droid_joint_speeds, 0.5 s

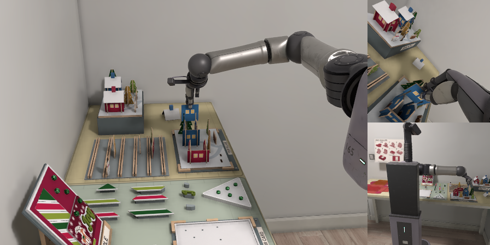R joints 72 97 97 97 -130 -82 100, 364 -580 143, 2 -6 -100, -4 -100 6, 0, tips 12 33 105, 20 43 106, 5 44 106, -9 37 47. Torso joints 796. Base. Camera 511 542 614, -10 -90 -43, -99 11 1

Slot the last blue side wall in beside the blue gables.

[0.00, -0.01, -0.02, -0.01, 0.00, 0.01, 0.02, 1.00, 0.000, 0.000, 0.000, 0.000, 0.000, 0.000, 0.000, 0.000, 0.000, 0.000, 0.000, 0.000, 0.000, 0.000, 0.000, 0.000]
